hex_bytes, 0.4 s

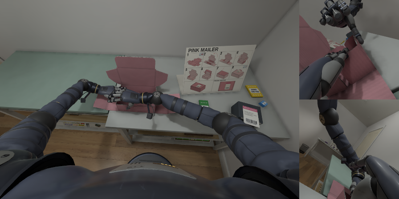R -173 549 315, -70 71 5, -71 -70 5, 96, tips 15 -12 122, 21 104 125, 4 106 126, -13 107 122, -28 103 103. L -210 645 398, 47 88 -8, -88 47 3, 28, tips 54 -104 75, 26 -141 101, 4 -153 102, -17 -145 97, -39 -124 85. Base. Head 4 58. Camera 1457, 0 85 53, 100 0 0

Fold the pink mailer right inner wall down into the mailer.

800800800800800800000800800800800800800800800800800800800800800800800800800800800800A3B81F7FF7FA8008008008008008008008008007FC80B7FC800800800800800
